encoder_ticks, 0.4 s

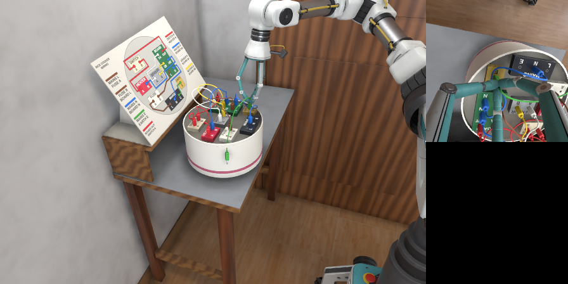R joints 138 63 -110 115 113 -83 -16, 581 -271 945, 9 20 -98, 39 89 22, 0, tips 0 -3 199, 6 4 200, -6 5 200. Torso joints 197. Base. Camera 339 714 1553, 29 -73 -61, -94 -32 -7
3619,2765,798,3356,3329,1103,1860,0,0,-3,199,6,4,200,-6,5,200,197,0,0,2048

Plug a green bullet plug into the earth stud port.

3610,2767,793,3358,3322,1111,1859,0,0,3,197,-5,-3,196,4,-2,196,196,0,0,2048
